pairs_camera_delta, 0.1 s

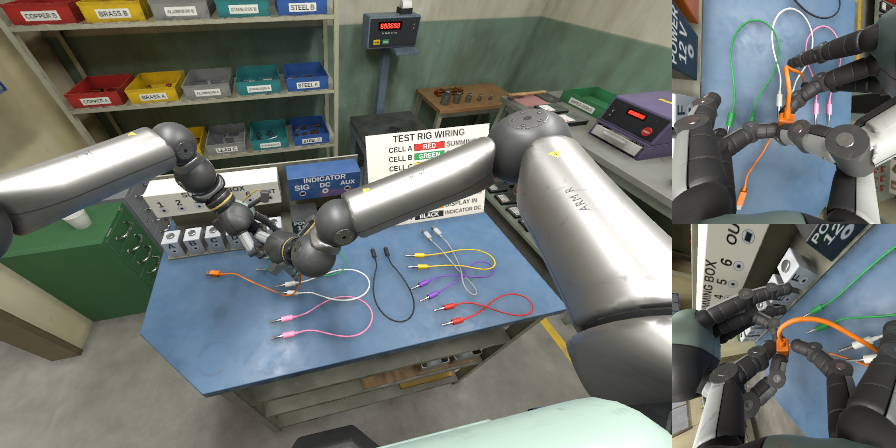R -163 56 652, -54 1 84, 66 62 41, 15, tips 0 -17 145, 23 103 129, 0 16 146, -23 103 129. L -174 63 663, 49 70 51, 16 51 -85, 11, tips 0 16 128, 23 -77 146, 0 -12 130, -23 -77 145. Base. Camera 1515, 0 -69 -73

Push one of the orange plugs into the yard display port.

R: position x=+0 y=+0 z=+0 grip=-2 thumb thumb_x=+0 thumb_y=-1 thumb_z=+0 index index_x=+0 index_y=-1 index_z=+0 middle middle_x=+0 middle_y=-4 middle_z=+0 ring ring_x=+0 ring_y=-1 ring_z=+0 | L: position x=+0 y=+0 z=+0 grip=-11 thumb thumb_x=+0 thumb_y=-8 thumb_z=-5 index index_x=+0 index_y=+1 index_z=+0 middle middle_x=+0 middle_y=+11 middle_z=-5 ring ring_x=+0 ring_y=+0 ring_z=+0 | base forward=+0 left=+0 turn_left=+0.0
